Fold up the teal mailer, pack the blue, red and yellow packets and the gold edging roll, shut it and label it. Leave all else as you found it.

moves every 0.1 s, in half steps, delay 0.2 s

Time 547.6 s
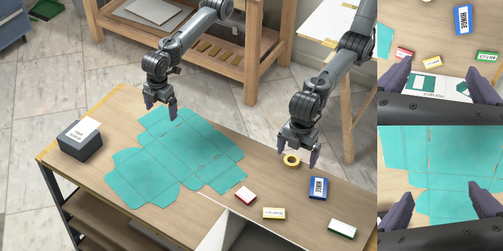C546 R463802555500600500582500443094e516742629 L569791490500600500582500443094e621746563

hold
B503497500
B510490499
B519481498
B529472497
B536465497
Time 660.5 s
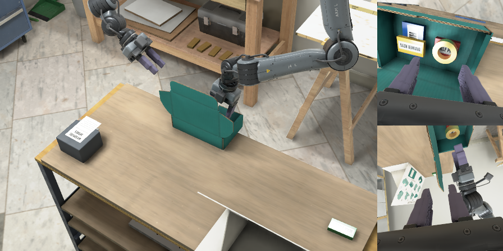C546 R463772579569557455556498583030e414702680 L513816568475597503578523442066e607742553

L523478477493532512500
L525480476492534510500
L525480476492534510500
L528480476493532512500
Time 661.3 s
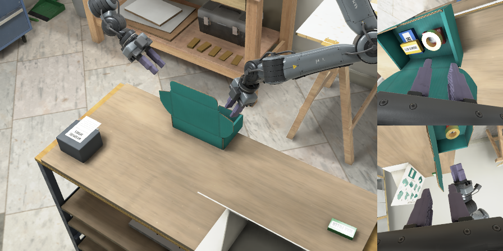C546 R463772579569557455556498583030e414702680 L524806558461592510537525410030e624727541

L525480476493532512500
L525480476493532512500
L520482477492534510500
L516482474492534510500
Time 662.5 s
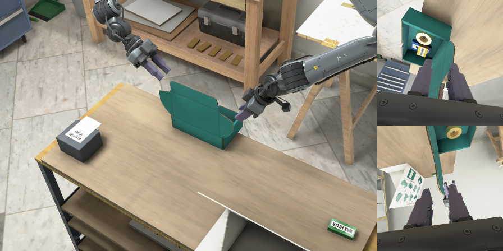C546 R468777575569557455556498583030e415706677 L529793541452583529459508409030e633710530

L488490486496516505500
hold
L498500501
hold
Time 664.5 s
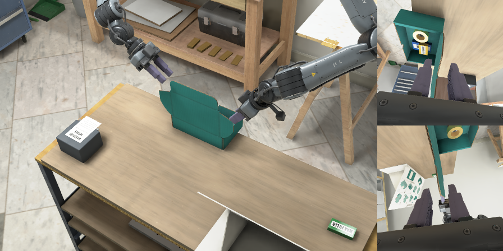C546 R470778574569557455556498583030e417710676 L526791537453582533445502417030e627721536

Re528536505
Re529536504
Re531536503
hold
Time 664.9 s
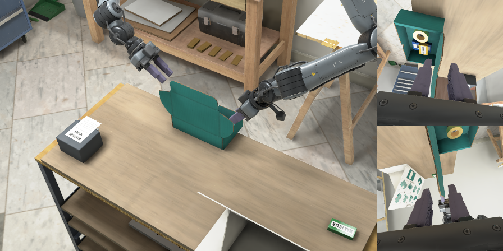C546 R470778574569557455556498583030e423717677 L526791537453582533445502417030e627721536

hold
hold
R512508492 L493512504496502493500
R524518486 L485524510490502485500
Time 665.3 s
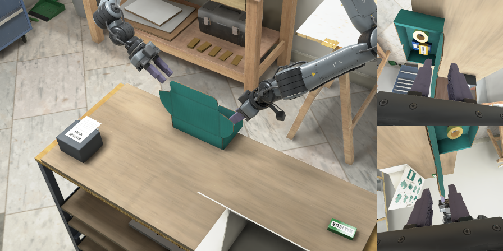C546 R470778574569557455556498583030e427722678 L526791537453582533445502417030e627721536

R528524481 L479532512487500480500
R530526480 L480534513485500478500
R531526481 L480532513487500480500
R526522485501500502500 L482526510488500482500
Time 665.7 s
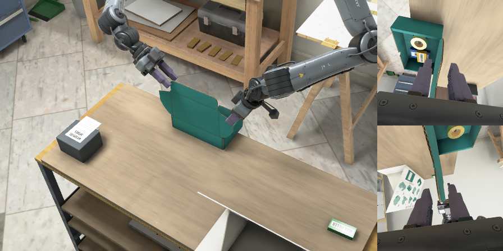C546 R474782571569557455556498583030e429725675 L523796539463589527444502417030e621724535

R515512490 L489514505
L497504502
L503500501499500498500
R498500501500500500470 L500500500500500500470
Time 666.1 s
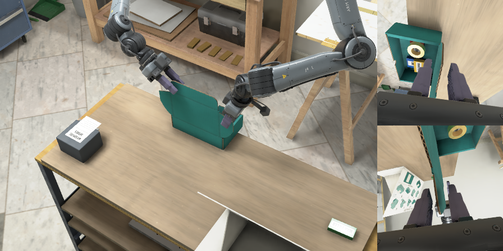C546 R479786568568557455556498583030e432728671 L519801541472594521444502417030e611728535

R498500501
L500500500500500500500
hold
hold
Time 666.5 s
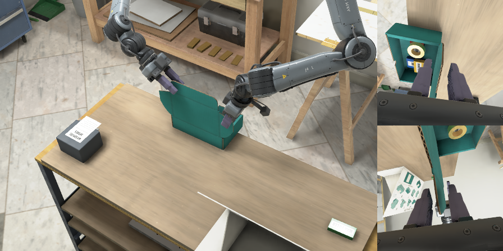C546 R479786568568557455556498583023e432728671 L520801541472594521444502417030e611728535

L500500500
hold
hold
R500500500497500502500
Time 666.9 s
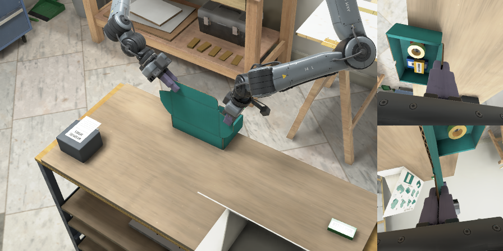C546 R479786568568557455556498583006e432728671 L520801541472594521444502417002e611728535

R501500502488500508500
R502500503478500515500
R504502507474500518500
R504502507470500520500
R504502507470500520500
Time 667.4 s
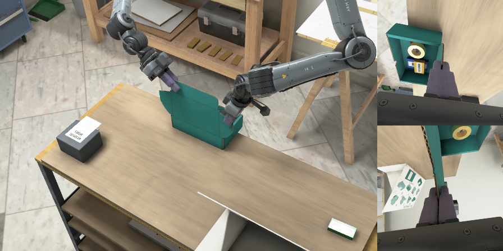C546 R479786568565557450556508583006e432728675 L520801541472594520444502417002e611728535

R504504507470500520500
R503504505469500521500
R503504505469498521500
R503504505470498520500
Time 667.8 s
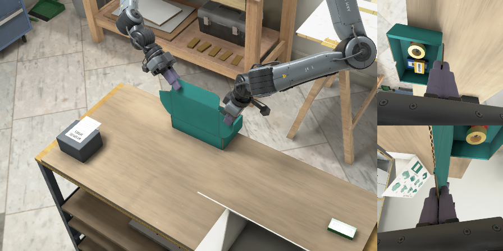C546 R480786570556554438553534578006e435727685 L520801541472594520444501417002e612728535

R503506505470500520500
R503506505469500521500
R505506504469500521500
R505506504470500520500
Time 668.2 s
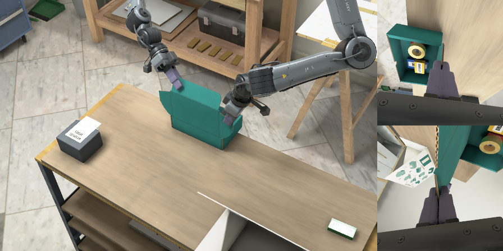C546 R481787571549547426546558567006e438727692 L520801541472594520444501417002e612728535

R504506502470500520500
R504506502470498520500
R502506503470498520500
R504506502470500520500
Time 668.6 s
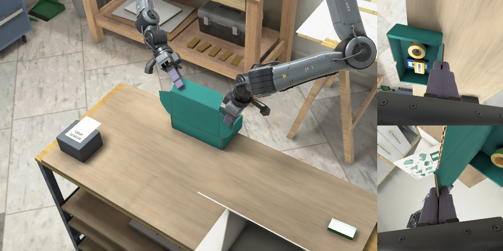C546 R481788572542536417535578551006e443728697 L520801541472594520444501417002e612728535

R504506502470500520500
R503506501470500520500
R503506501470500520500
R503506501470500520500
